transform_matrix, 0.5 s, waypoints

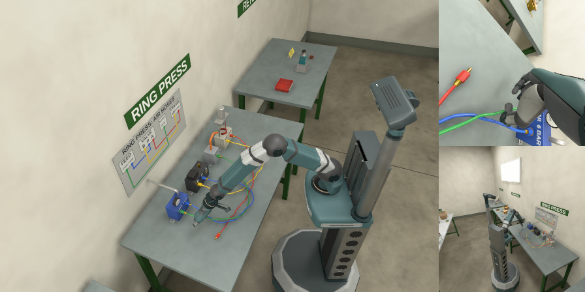R 668 97 68, 8 -36 -93, 75 63 -18, 14, tips 17 26 106, 17 67 107, 6 43 74. Base. Camera 453 1008 1473, 7 -71 -70, -100 -4 -7
matrix: -0.652 0.753 0.085 0.668 0.684 0.633 -0.363 0.097 -0.327 -0.179 -0.928 0.068; gripper: 0.014; thumb: 0.017 0.026 0.106; index: 0.017 0.067 0.107; middle: 0.006 0.043 0.074
base: 0.000 0.000 0.000

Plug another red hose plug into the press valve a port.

matrix: -0.259 0.966 0.014 0.630 0.963 0.259 -0.067 0.108 -0.068 -0.004 -0.998 0.057; thumb: 0.017 0.025 0.106
